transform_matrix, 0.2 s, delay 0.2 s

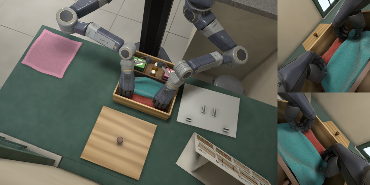R 478 23 45, -4 0 -100, 94 33 -4, 24, tips 15 28 124, 21 67 125, 4 66 125, -13 65 122, -28 67 109. L 480 183 46, -5 0 -100, -94 35 4, 4, tips 17 -43 119, 20 -61 123, 4 -64 123, -13 -65 122, -28 -67 110. Base. Camera 896 139 1130, -36 -6 -93, -32 94 7
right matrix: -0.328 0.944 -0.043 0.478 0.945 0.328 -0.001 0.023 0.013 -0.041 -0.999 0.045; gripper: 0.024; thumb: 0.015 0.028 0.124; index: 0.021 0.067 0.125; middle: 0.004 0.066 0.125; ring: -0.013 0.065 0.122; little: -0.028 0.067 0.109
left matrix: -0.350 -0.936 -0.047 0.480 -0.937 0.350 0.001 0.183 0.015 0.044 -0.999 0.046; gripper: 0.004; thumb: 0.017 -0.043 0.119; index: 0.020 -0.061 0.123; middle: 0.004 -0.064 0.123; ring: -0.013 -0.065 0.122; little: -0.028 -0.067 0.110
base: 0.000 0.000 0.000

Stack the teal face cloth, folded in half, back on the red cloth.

right matrix: -0.327 0.944 -0.043 0.473 0.945 0.328 -0.001 0.021 0.013 -0.041 -0.999 0.045; gripper: 0.012; thumb: 0.015 0.034 0.124; index: 0.021 0.061 0.125; middle: 0.004 0.058 0.125; ring: -0.013 0.057 0.122; little: -0.028 0.058 0.109
left matrix: -0.350 -0.936 -0.048 0.474 -0.937 0.350 0.001 0.185 0.016 0.045 -0.999 0.046; gripper: 0.000; thumb: 0.017 -0.051 0.117; index: 0.021 -0.054 0.122; middle: 0.004 -0.058 0.123; ring: -0.012 -0.059 0.122; little: -0.027 -0.061 0.110
